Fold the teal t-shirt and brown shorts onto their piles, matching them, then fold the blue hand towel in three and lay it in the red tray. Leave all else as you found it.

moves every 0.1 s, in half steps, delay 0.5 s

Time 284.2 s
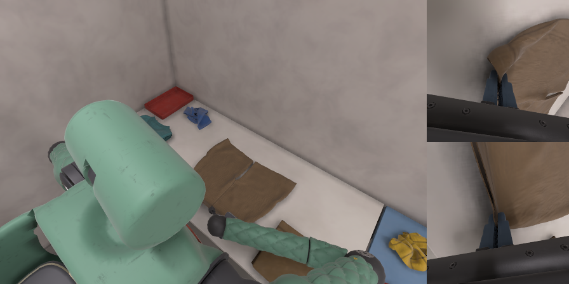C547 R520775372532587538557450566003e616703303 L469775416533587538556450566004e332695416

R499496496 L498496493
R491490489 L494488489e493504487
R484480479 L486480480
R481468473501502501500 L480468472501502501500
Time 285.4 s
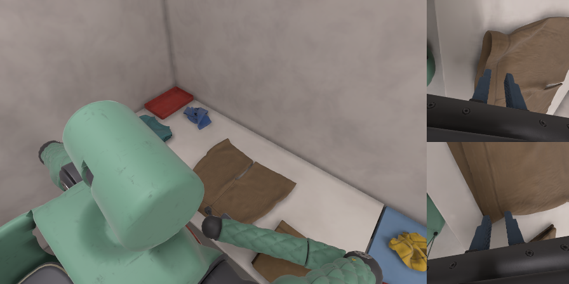C547 R515765366533587537564451560024e614704303 L464765410533587537564451559024e326691412

R499494499501502501500 L499494499501502501500
hold
hold
hold
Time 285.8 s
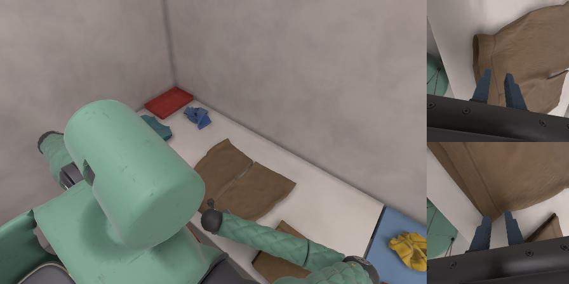C547 R514757367531588535577455545024e613708300 L463757411531588535577455545024e326683419

hold
hold
hold
hold
B500503500
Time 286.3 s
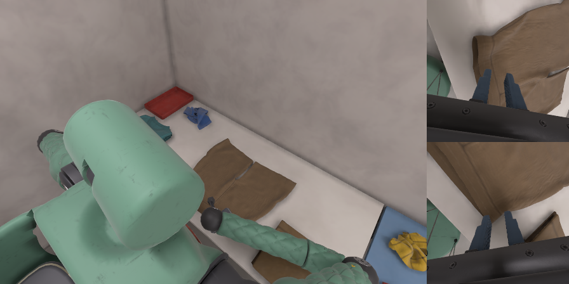C547 R514756367531588535578455543024e612709299 L462756412531588535578455543024e326681419

B500511499
B501521499
B502531499
R494500503 B502539498
L494500503 B501542498
B501542499
B501539499
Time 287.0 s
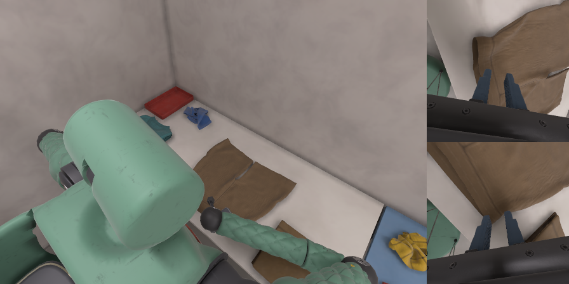C547 R513756368531588535578456543024e611709301 L462756412531588536578455543024e325681421

B501532499
B501523499
B501512500
hold
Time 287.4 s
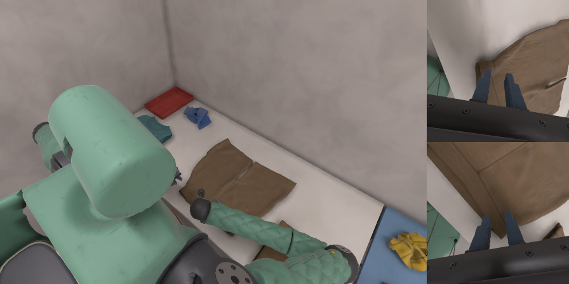C547 R501756379531588535578455543024e599709311 L450756424531588535579455543024e313681432

hold
hold
hold
hold
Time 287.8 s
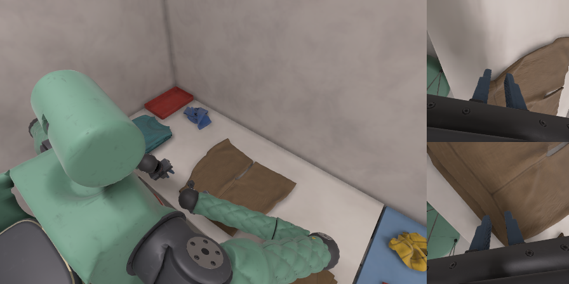C547 R491756389531588535579455543024e590708319 L440756433531588535579455543024e304682442

hold
hold
hold
R494498503501506504503 L512494517503506503503
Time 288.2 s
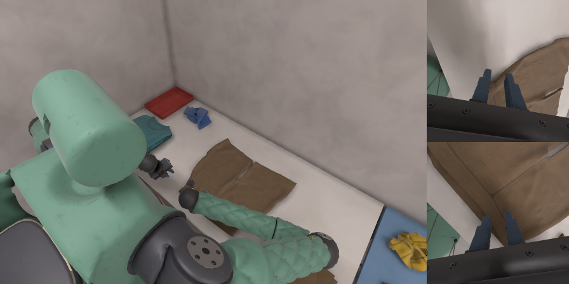C547 R491756389531588535579456543024e589708320 L440755433531588535579455543024e303682443

R486498512502512507505 L520492539503514506506
R479498519503518508500 L532490559504520510500
R474496524503522511504 L542490574504524513503
R472498526502524513500 L547490578506528514500
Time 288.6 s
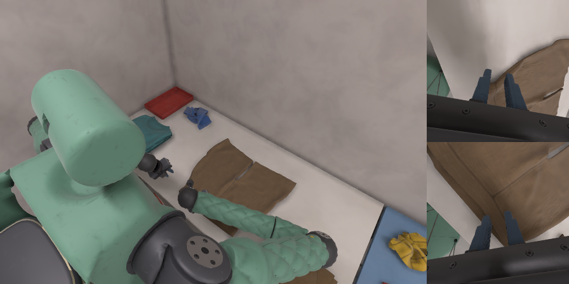C547 R490756389531588535579455543024e588709320 L439756434531588535579455543024e303681443

R471498525504526513504 L548490577507528513504e546514533
R471498525504526513500 L555492575507528513500e550520535
R474498524504524513503 L555492573507528513503
R474498524504526513500e463528512 L558494570506528511500
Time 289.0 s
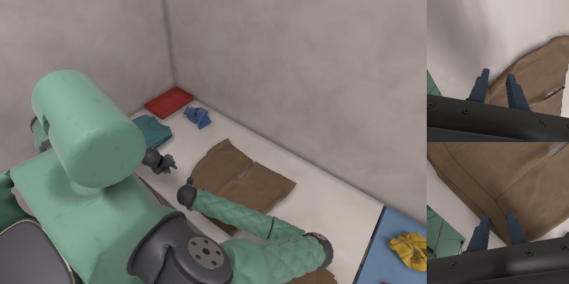C547 R488756392530589534584459535029e585712321 L444755442530589534584458534030e306681446

R474498524504526513500e461526515 L559496568506528511500
R472498523503526511500 L565496568506528511500
R475500523502528510504 L568498565506526508504
R475502523502528507500 L570502560504526507500
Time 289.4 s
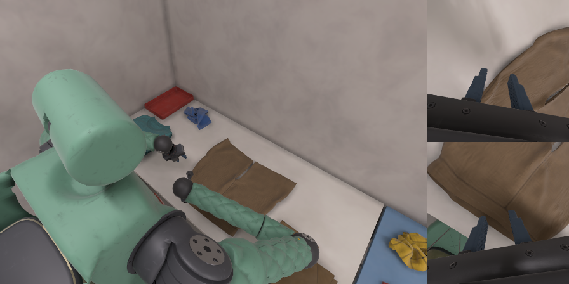C547 R481756398527591530593467518037e576720323 L455754460528590532593466514037e316685453

R475504523502528507500 L572502558506526506500
R476506522503528508500 L576502557506526506500e578522528
R476506522503528508504 L576504554506526508504e581518528
R476508522502528507500 L577506552507526507500e584518525
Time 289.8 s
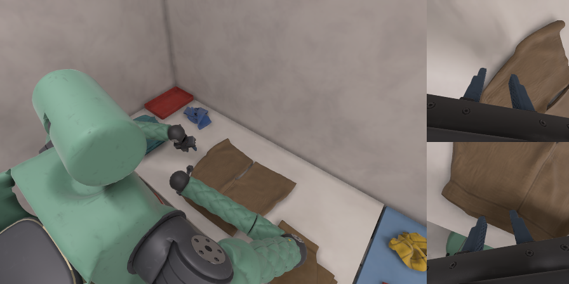C547 R476756404524593527597475498040e568727325 L468753476527592530596474492040e328690459

R475508523502528507500 L577508550506526506500
R475510523503526508500 L574508550504526507500
R474512524503528508500 L576512551504528507500
R475518523502532507500e448520511 L574520550507526504500
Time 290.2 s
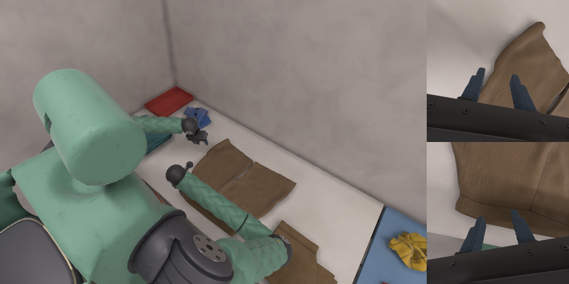C547 R470758410524594522595481477044e557734327 L484755489528592528594480472044e343696464

R475522523500532506503 L569526544506524503503
R480520517500524503500 L553524532504520501500
R486514512501518501500 L537516522504514501500
R493506504 L514508508503506500500
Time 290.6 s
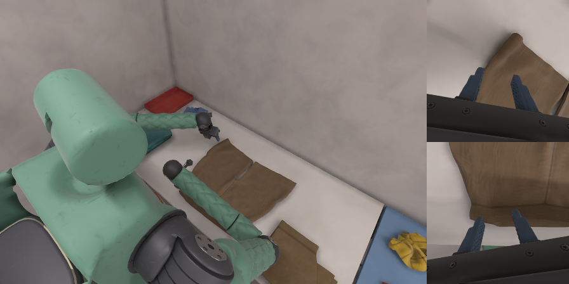C547 R465760416522596518589487457048e546740328 L501757501528593525587486453048e361699469

R496500499500502500500 L504500499
hold
hold
hold
